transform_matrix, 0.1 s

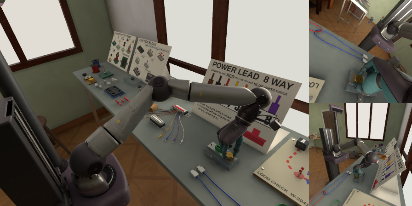R 527 -187 51, 0 0 -100, -99 17 0, 12, tips 19 28 125, 16 65 126, 7 45 63, -10 43 56, -22 42 50. Base. Camera 69 -523 650, 38 75 -53, 85 -52 -12
matrix: -0.170 -0.985 -0.002 0.527 -0.985 0.170 -0.002 -0.187 0.002 0.002 -1.000 0.051; gripper: 0.012; thumb: 0.019 0.028 0.125; index: 0.016 0.065 0.126; middle: 0.007 0.045 0.063; ring: -0.010 0.043 0.056; little: -0.022 0.042 0.050
base: 0.000 0.000 0.000

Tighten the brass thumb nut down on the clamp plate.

matrix: -0.168 -0.986 -0.003 0.527 -0.986 0.168 0.004 -0.184 -0.003 0.003 -1.000 0.060; gripper: 0.019; thumb: 0.018 0.022 0.124; index: 0.016 0.070 0.125; middle: 0.007 0.045 0.064; ring: -0.010 0.043 0.057
